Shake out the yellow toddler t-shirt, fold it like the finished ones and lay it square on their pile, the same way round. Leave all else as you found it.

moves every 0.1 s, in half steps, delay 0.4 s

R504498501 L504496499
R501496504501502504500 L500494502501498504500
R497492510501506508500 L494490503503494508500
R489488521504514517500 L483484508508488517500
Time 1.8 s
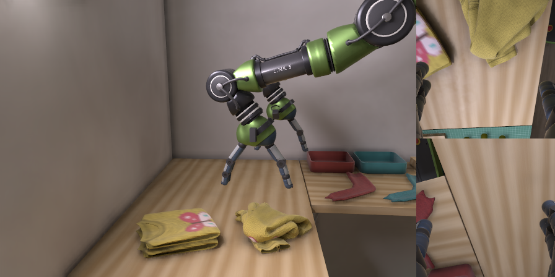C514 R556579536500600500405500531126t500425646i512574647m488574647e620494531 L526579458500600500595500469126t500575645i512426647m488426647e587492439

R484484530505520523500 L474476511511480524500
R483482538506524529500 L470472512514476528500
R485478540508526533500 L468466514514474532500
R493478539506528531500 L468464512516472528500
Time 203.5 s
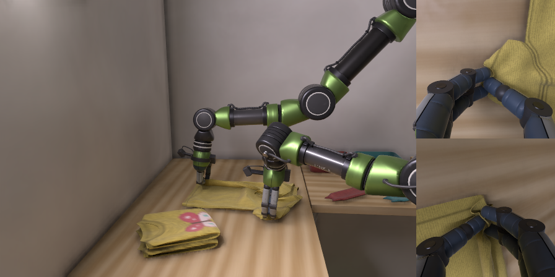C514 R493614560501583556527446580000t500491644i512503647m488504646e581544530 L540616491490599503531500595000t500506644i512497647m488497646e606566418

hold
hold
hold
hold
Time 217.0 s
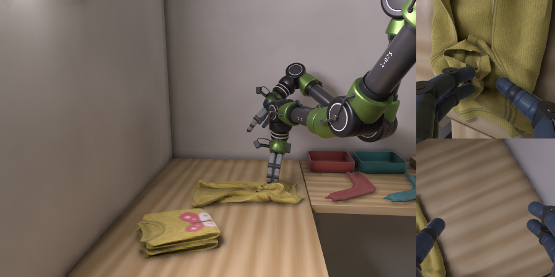C514 R545575600451582529551500586099t500441646i512558647m488558647e630564536 L552612546478588458520546587024t500521646i512480647m488480647e588545473

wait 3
L502494502502500500500
L503488504506502501500
L505478507510502501500
L505470507512502504500
L506462503514502504500
L504460501514504504500
L502468498
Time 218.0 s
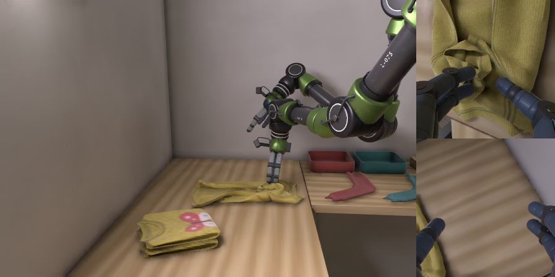C514 R545575600451582529551500586099t500441646i512558647m488558647e630564536 L552611547478589460520544587024t500521646i512480647m488480647e588545472

hold
hold
hold
hold
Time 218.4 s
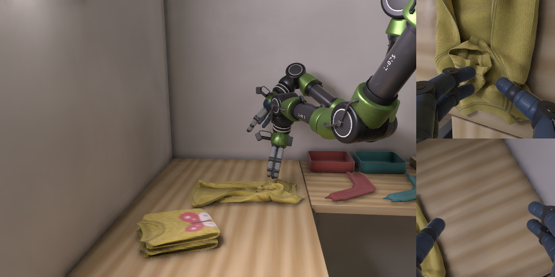C514 R545575600451582529551500586099t500441646i512558647m488558647e630564536 L552605548475591467521538590024t500521646i512480647m488480647e590549468

L495480495509502505500t500504500i500496500m500496500
L485462490519504511500t500512500i500488500m500488500
L472444480524504515500t500520500i500480500m500480500
L461434473526506518500t500525500i500474500m500474500
L454428468528506518500t500528500i500472500m500472500
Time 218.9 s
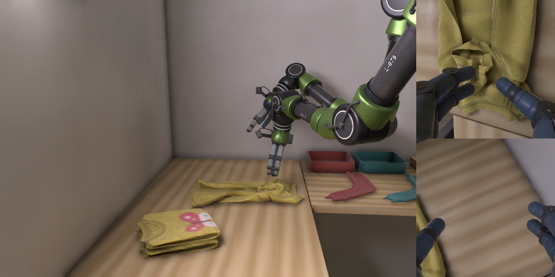C514 R545575600451582529551500586099t500441646i512558647m488558647e630564536 L552604548475592469521537590025t500522646i512480647m488480647e590549467

L448424467528506518500i500479500m500479500
L448420467528506518500t500512499
L448416469526504520500
L450412469526504520500
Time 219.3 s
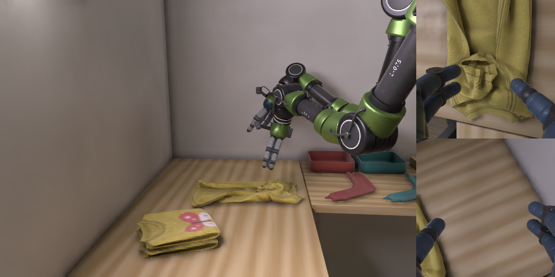C514 R545575600451582529551500586099t500441646i512558647m488558647e630564536 L547594545466592482521526594076t500547646i512454647m488454647e592555459

L450410469524502519500
L448404467523502521500
L448404467523502521500
L453412472520502519500
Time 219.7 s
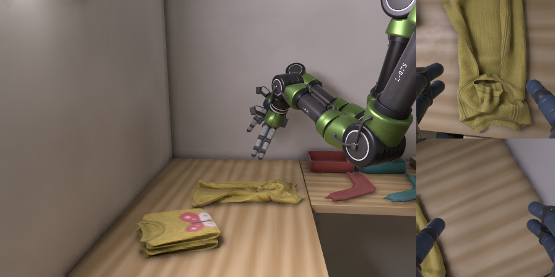C514 R545575600451582529551500586099t500441646i512558647m488558647e630564536 L539583541458591495522515596099t500559645i512442647m488442647e592558453

L465430475516500514500
L478454483511500510500
hold
L497490496
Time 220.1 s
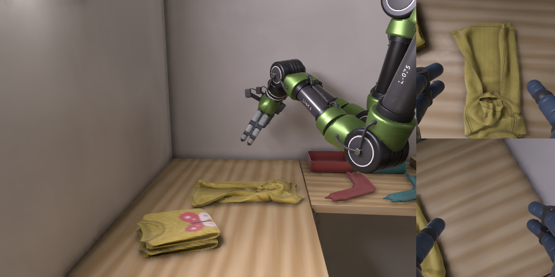C514 R545575600451582529551500586099t500441646i512558647m488558647e630564536 L530567537448585509523504597100t500559645i512442647m488442647e591560447

hold
hold
L483506488501496496500t500495500i500503499m500503499
L467516475499492490500t500488500i500511499m500511499
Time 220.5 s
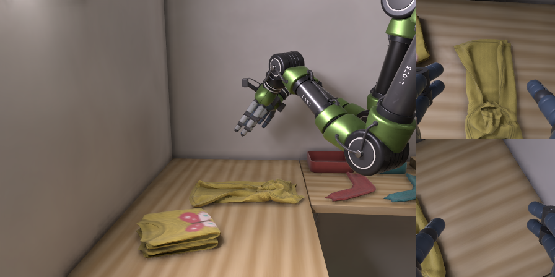C514 R545575600451582529551500586099t500441646i512558647m488558647e630564536 L527562535444582513523500597100t500559645i512442647m488442647e591560446

L441530462498484484500t500487500i500511500m500511500
R501498496 L424544451499480478500t500488500i500513500m500512500
L414556446499476474500t500488500i500513500m500513500
L414564446500474472500t500488500i500512500m500512500
L418570451500474472500t500488500i500512500m500512500
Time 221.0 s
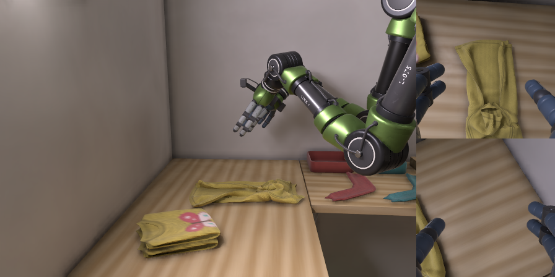C514 R545575600451582529551500586099t500441646i512558647m488558647e630564536 L525562534445583512521500598092t500555645i512446646m488446646e590560446

L423572457498474471500t500488500i500512500m500512500
L430578464498474471500t500488500i500512500m500512500
L437580471500474472500t500489500i500512500m500512500
L445584476500474472500t500496499i500503499m500503499
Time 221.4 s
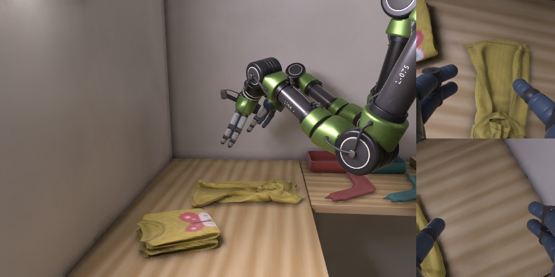C514 R545575600451582529551500586099t500441646i512558647m488558647e630564536 L513570526456590506509498600062t500540645i512461646m488461646e584559445

L450588483502476472500t500487496i500510498m500510498
L455594488501478474500t500498500i500501500m500501500
L461598491503480474500t500488497i500509498m500510498
L471588494505482478500t500503502i500500501m500500501
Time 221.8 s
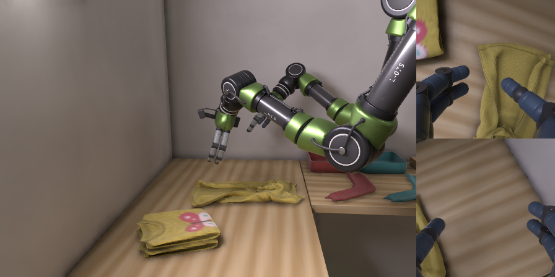C514 R545575600451582529551500586099t500441646i512558647m488558647e630564536 L500585520472596499493499600032t500524645i512476647m488475647e576556446

L480572495504486482500t500495499i500505499m500505499
L490546497503490490500t500506502i500497501m500497501
Li500498501m500498501
hold
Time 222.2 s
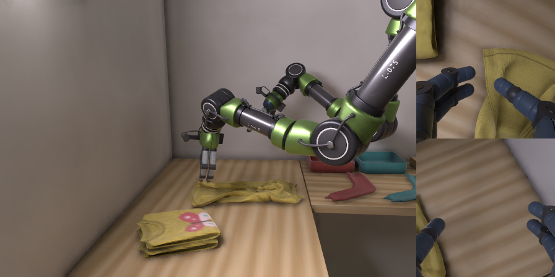C514 R545575600451582529551500586099t500441646i512558647m488558647e630564536 L494598518486599497482501598022t500518644i512480646m488480646e571553447

L500502498
hold
hold
L500504498
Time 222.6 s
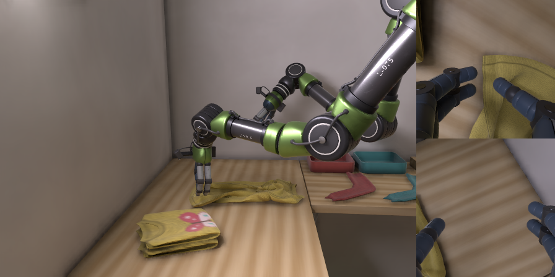C514 R545575600451582529551500586099t500441646i512558647m488558647e630564536 L491607518493600498476501597021t500519645i512481646m488481646e567551448

L500512498
L502524498500498498500
L502532498500496498500
L502538498
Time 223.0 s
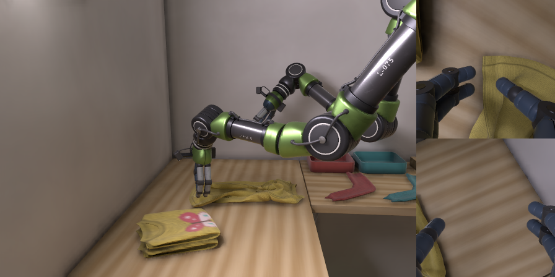C514 R545575600451582529551500586099t500441646i512558647m488558647e630564536 L491608518493600498476500597024t500521645i512480646m488480646e567551448

L500540498502496498500
L500536498
L500528498
L500516498500498500500
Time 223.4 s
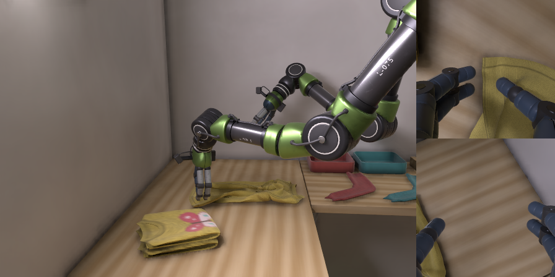C514 R545575600451582529551500586099t500441646i512558647m488558647e630564536 L491611518494600498474501597024t500521645i512480646m488480646e567551449

hold
hold
hold
R500498498 L500504500t500497500i500504500m500504500
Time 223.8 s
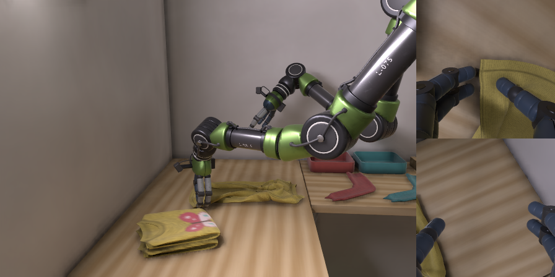C514 R545575600451582529551500586099t500441646i512558647m488558647e630564536 L491617518495600498473500596024t500521645i512480646m488480646e566550449

Lt500496500i500505500m500505500
L500504502
Lt500497501i500505500m500505500
L502504500t500497501i500505500m500505500
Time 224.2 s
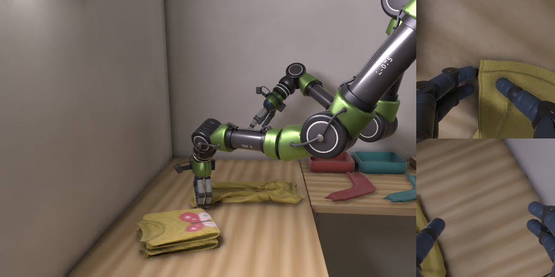C514 R545575600451582529551500586099t500441646i512558647m488558647e630564536 L491617519495600499473500596023t500520645i512480647m488480647e566550449

L502504500t500497501i500505500m500505500
L502504500t500496500i500505500m500505500
L502506500t500495500i500505500m500505500
L502506500i500505500m500505500
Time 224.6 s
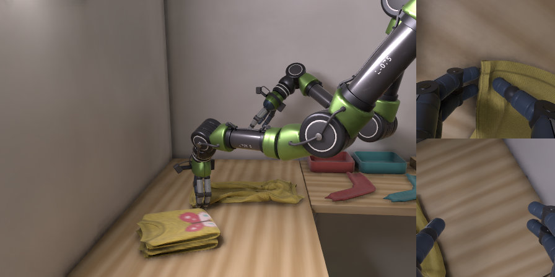C514 R545575600451582529551500586099t500441646i512558647m488558647e630564536 L491617519495600499473500596014t500516645i512485647m488485647e566550450

L502504500t500496500i500505500m500505500
L502504500t500496501i500505500m500506500
L502504500i500505500m500506500
L502506500t500498500i500506499m500506499
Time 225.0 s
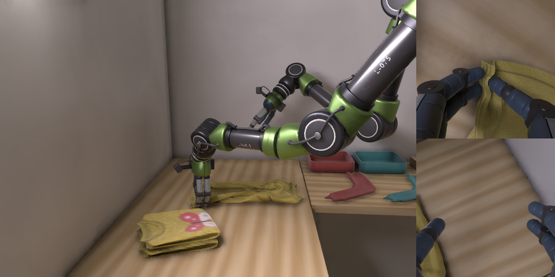C514 R545575600451582529551500586099t500441646i512558647m488558647e630564536 L491617520495600499472500596004t500512645i512491647m488491647e565549450

Lt500494497i500506497m500507497
Lt500482491i500515492m500516492
Lt500473483i500523487m500523487
Lt500471482i500525486m500525486
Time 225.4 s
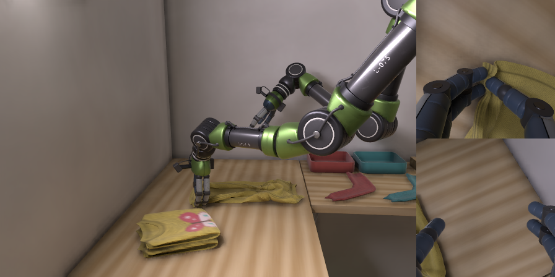C514 R545575599451582529551500586099t500441646i512558647m488558647e630564536 L490617521495600499472500596000t500509646i512494648m488494648e565549451

hold
hold
L503498496500502500500
L502490498498504502500
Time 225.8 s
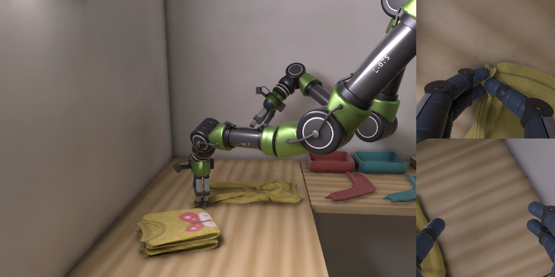C514 R545575600451582529551500586099t500441646i512558647m488558647e630564536 L490617521495600498472500596000t500507644i512496647m488496647e565548451

L502480502496506501500
L501472506494510503500
L501468510494512503500
L500472514491514505500
L499476520489516507500
L501480526485520506500
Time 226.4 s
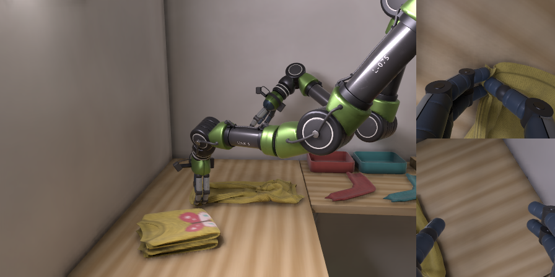C514 R545575600451582529551500586099t500441646i512558647m488558647e630564536 L490616521494600497475501597000t500507644i512497647m488496647e565549451

L500484530483522508500
L502488533483522508500
L502496533483522508500
L502502533485520508500
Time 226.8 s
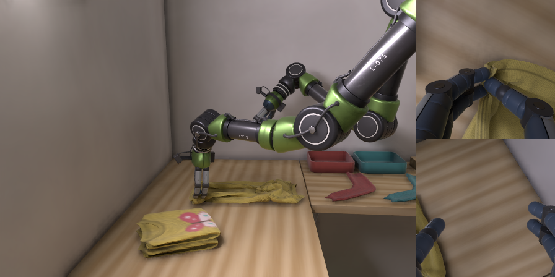C514 R545575600451582529551500586099t500441646i512558647m488558647e630564536 L490612524491599493482506598000t500507644i512497647m488496647e564547454

L502508533485520508500
L500512530485518506500
L500516530487516506500
L501518526489514505500
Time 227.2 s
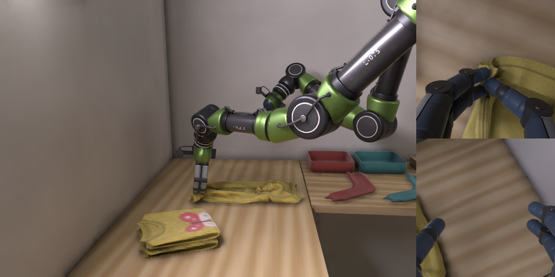C514 R545575600451582529551500586099t500441646i512558647m488558647e630564536 L490611530485598484495516599000t500507644i512497646m488496647e561540462

L501518520491512505500
L502514512
L503508506498506502500
L502502500
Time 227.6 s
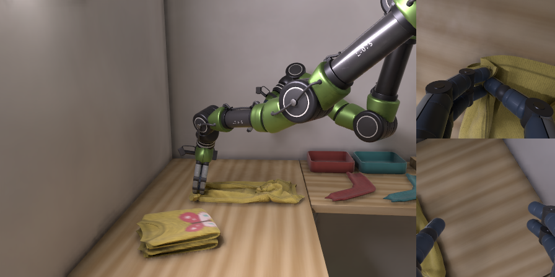C514 R545575600451582529551500586099t500441646i512558647m488558647e630564536 L489614535480596478503523597000t500507644i512497646m488496647e557531470

hold
L503498494500500500500
hold
hold
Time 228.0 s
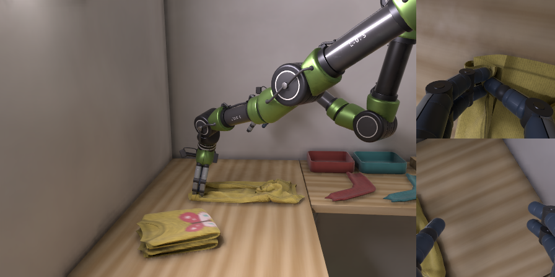C514 R545575600451582529551500586099t500441646i512558647m488558647e630564536 L489616537478595476506526596000t500507644i512497646m488496647e555525474

L502496500506500499500
L504496503514500498500t500478487i500517490m500518490
L503496504520500499500t500496495i500500496m500501496
L505496507524500499500t500513501i500484500m500485500
L505494509525500497500t500518501i500483500m500481500
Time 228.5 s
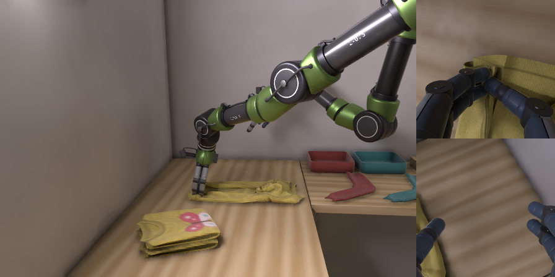C514 R545575600451582529551500586099t500441646i512558647m488558647e630564536 L489616537478595476507526596000t500507644i512497646m488496647e554524474

L505496509525500497500t500521503i500480501m500480501
L503496508525500497500t500510502i500489501m500489501
L503496508523500497500i500495500m500496500
L501496510518500498500t500499500
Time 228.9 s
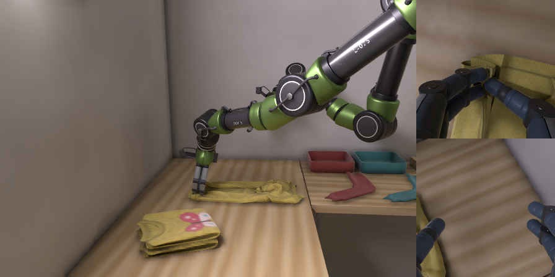C514 R545575600451582529551500586099t500441646i512558647m488558647e630564536 L489615538479597486507516599003t500511643i512490645m488490645e557531470

L502496512i500501500m500501500
L502496516508502501500
L503496521506502501500
L507496521506502503500
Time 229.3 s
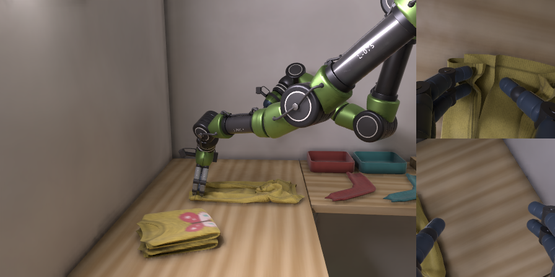C514 R545575600451582529551500586099t500441646i512558647m488558647e630564536 L490615541481598499507502600032t500525646i512476646m488476646e559537465

L507492521506502503500
L510482519503502504500
L512472518503504504500
L514458514503504508500
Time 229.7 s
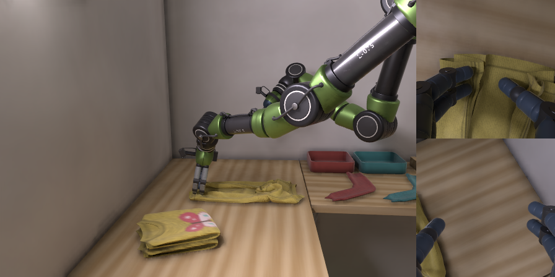C514 R545575600451582529551500586099t500441646i512558647m488558647e630564536 L490615543481598503508499600030t500524646i512477646m488477647e558536465

L517446508500504512500
L524436503500502518500
L533426496499502524500
L544420490500502530500
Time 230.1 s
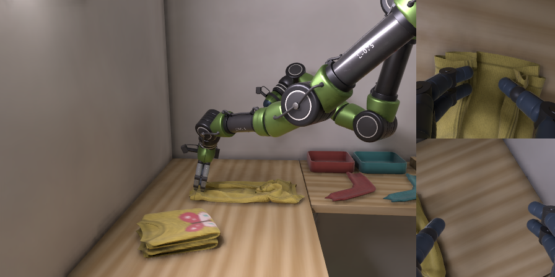C514 R545575600451582529551500586099t500441646i512558647m488558647e630564536 L491612547479598505509497600030t500524646i512477646m488477647e559536466

L551414483500502532500
L551420483500502528500
L545432484499500522500
L530456488
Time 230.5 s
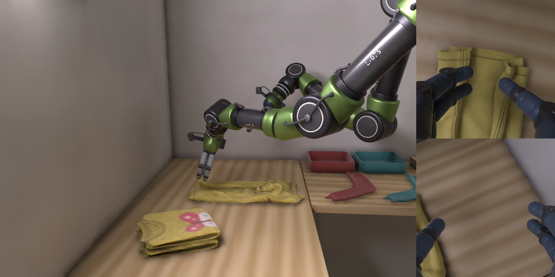C514 R545575600451582529551500586099t500441646i512558647m488558647e630564536 L494602548469595506511498599030t500524646i512477646m488477647e566542463

L515476492499500508500
L507492495
hold
hold
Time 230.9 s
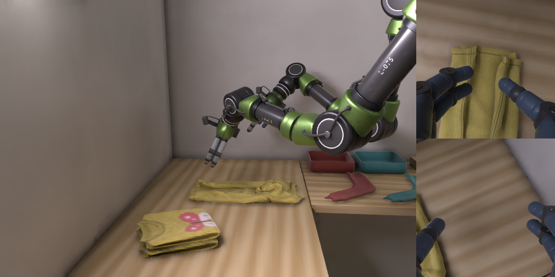C514 R545575599451582529551500586099t500441646i512558647m488558647e630564536 L501590546455589506512500599030t500524646i512477646m488477647e576551457

hold
L518498488501500496500t500492500i500508500m500508500
L537500479499502492500t500488500i500511500m500512500
L565506466498506486500i500511500
L587512455496508481500t500492497i500506498m500506498
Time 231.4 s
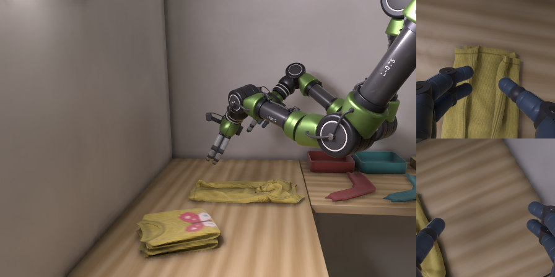C514 R545575600451582529551500586099t500441646i512558647m488558647e630564536 L502589545453588505512500599030t500524646i512477646m488477647e578552456

L597518450495508477500t500497500i500502500m500503500
L600522449495508475500t500493497i500505498m500505498
L595526450495508475500t500485494i500511496m500512496
L591530454495510475500t500499500i500501500m500501500
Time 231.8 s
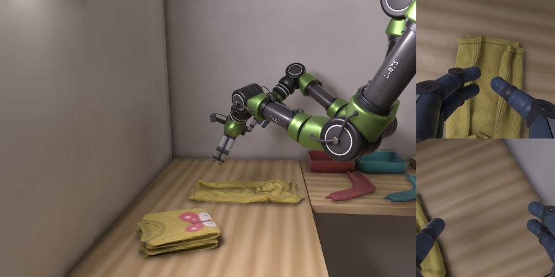C514 R545575600451582529551500586099t500441646i512558647m488558647e630564536 L510590542459591506515500599008t500513645i512488646m488488646e581555452

L587534455499510474500t500495498i500504499m500505498
L582538459506512473500t500508504i500496503m500495503
L576544460514512470500m500496502
L570548463522512469500
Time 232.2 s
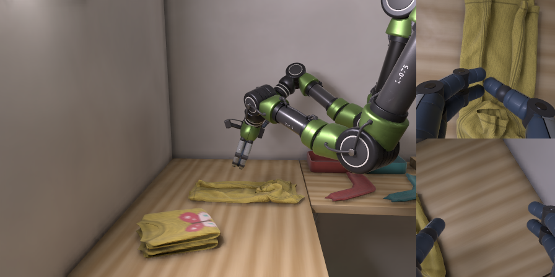C514 R545575600451582529551500586099t500441646i512558647m488558647e630564536 L526594534471596505519500598000t500504642i512494644m488494644e587560445

L557548469524510473500
L544540476521508479500i500499500
L526526485514506486500
L515514492
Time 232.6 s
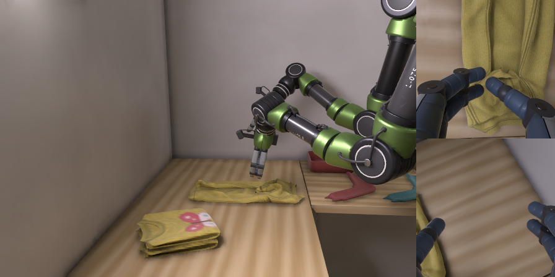C514 R545575600451582529551500586099t500441646i512558647m488558647e630564536 L537600529485598510524494597002t500510645i512491646m488491646e591562439

hold
hold
hold
hold
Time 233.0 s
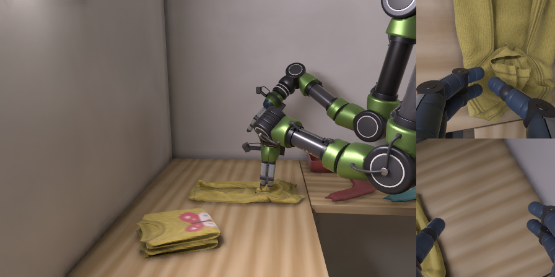C514 R545575599451582529551500586099t500441646i512558647m488558647e630564536 L544606526496598521527481594004t500511645i512490647m488490647e596564431

L500504498500500498500
L500512498499500496500
L498524498499500494500
L498532498497502494500
L498538500497502492500
L498538500497502492500
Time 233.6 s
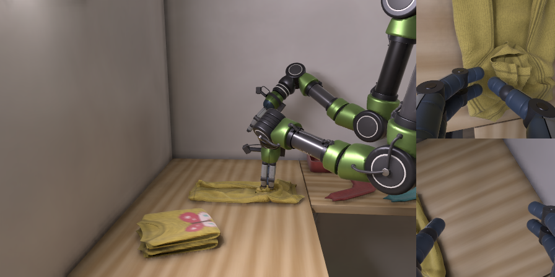C514 R545575600451582529551500586099t500441646i512558647m488558647e630564536 L545606526498598522527480594005t500511645i512490647m488490647e596565431

L498534500499500492500
L498526498499500494500
L500516498
L500508498
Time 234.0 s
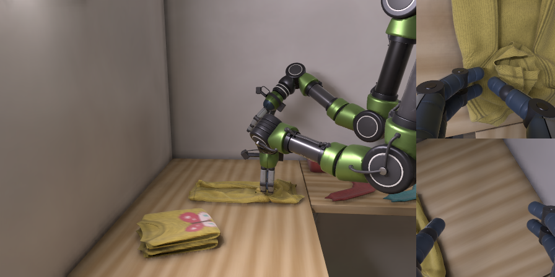C514 R545575600451582529551500586099t500441646i512558647m488558647e630564536 L544611526501598520527480594005t500511645i512490647m488490647e595564432

hold
hold
hold
hold
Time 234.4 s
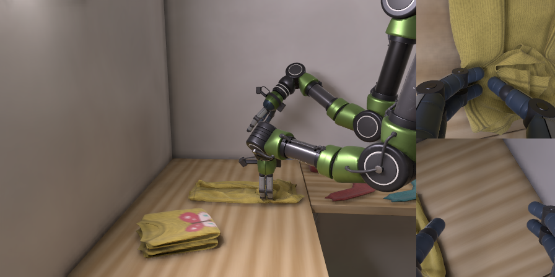C514 R545575600451582529551500586099t500441646i512558647m488558647e630564536 L544616526505598519527480594004t500511645i512490646m488490647e593564433

L502500500498500500500t500505500i500495500m500495500
L503500504496500501500t500515500i500485500m500485500
L503498506492500503500t500523500i500473500m500474500
L503498508492500503500t500526500i500463499m500463498
L505500509492500503500t500527500i500455496m500456496
L505502507492500503500t500528499i500453492m500453492
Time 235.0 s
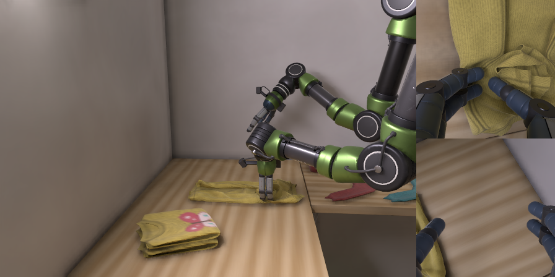C514 R545575600451582529551500586099t500441646i512558647m488558647e630564536 L544616526505598519527481594012t500516646i512487646m488487646e593564434

L505504505492502501500t500525498i500460492m500461492
L503504504494500501500t500513499i500472493m500474493
L503502506496500501500t500502500i500487497m500488497
L505498507496500501500t500496501i500505504m500507505
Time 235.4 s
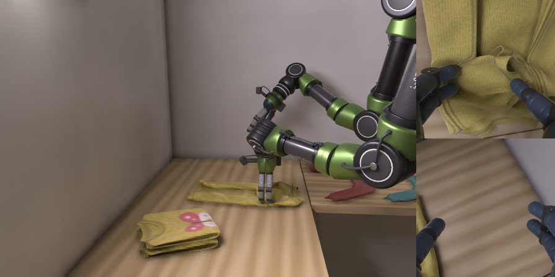C514 R545575600451582529551500586099t500441646i512558647m488558647e630564536 L544615528504599514527485595073t500543646i512453645m488452645e592563436

L505498507496500501500t500488502i500524509m500523509
L505498507t500479501i500534509m500534509
L505498509496500501500t500470498i500538505m500537505
L505502509t500478497
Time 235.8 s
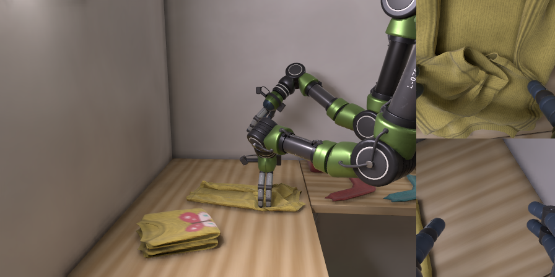C514 R545575600451582529551500586099t500441646i512558647m488558647e630564536 L545616529503599510527489596120t500558645i512421639m488422639e591562438

L503502508t500485497i500522499m500521499
L503502508500500500500t500492498i500516498m500515498
L503500506
L505500507498500500500t500498500
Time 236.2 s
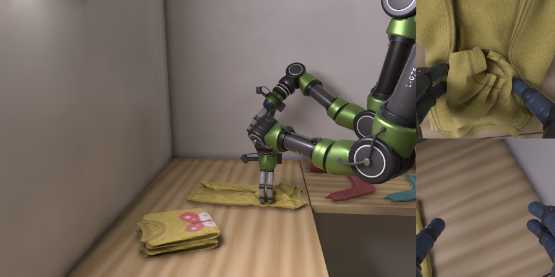C514 R545575599451582529551500586099t500441646i512558647m488558647e630564536 L545616530502600508527492596065t500535646i512453647m488454647e591562439

L505500507t500500501i500504500m500503500
L505498507i500502501
L503498506t500501501i500501501m500500501
L503498506t500501501
